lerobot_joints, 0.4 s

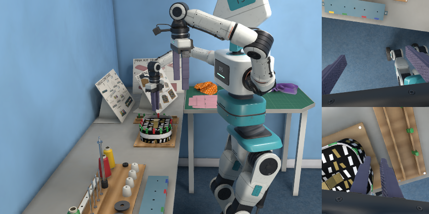R joints 106 66 -114 107 94 -79 83, 433 -348 118, 1 1 -100, -70 -71 -1, 21. L joints 150 43 -124 76 -53 111 -153, 430 329 463, 0 0 -100, 0 -100 0, 128. Torso joints 376. Base. Camera 705 1496 790, -15 -93 -34, -98 18 -4
{"right_j1.pos": 106.0, "right_j2.pos": 66.4, "right_j3.pos": -114.1, "right_j4.pos": 106.6, "right_j5.pos": 93.5, "right_j6.pos": -78.6, "right_j7.pos": 83.3, "right_grip.pos": 16, "left_j1.pos": 150.2, "left_j2.pos": 43.1, "left_j3.pos": -123.8, "left_j4.pos": 75.9, "left_j5.pos": -52.8, "left_j6.pos": 111.3, "left_j7.pos": -152.9, "left_grip.pos": 100, "t1.pos": 375.9, "forward.pos": 0.0, "left.pos": 0.0, "turn_left.pos": 0.0}

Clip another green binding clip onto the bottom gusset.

{"right_j1.pos": 103.4, "right_j2.pos": 78.1, "right_j3.pos": -115.5, "right_j4.pos": 109.4, "right_j5.pos": 88.5, "right_j6.pos": -77.3, "right_j7.pos": 57.6, "right_grip.pos": 16, "left_j1.pos": 150.2, "left_j2.pos": 43.0, "left_j3.pos": -123.8, "left_j4.pos": 75.9, "left_j5.pos": -52.8, "left_j6.pos": 111.3, "left_j7.pos": -152.9, "left_grip.pos": 100, "t1.pos": 375.9, "forward.pos": -0.2, "left.pos": 0.0, "turn_left.pos": 0.0}
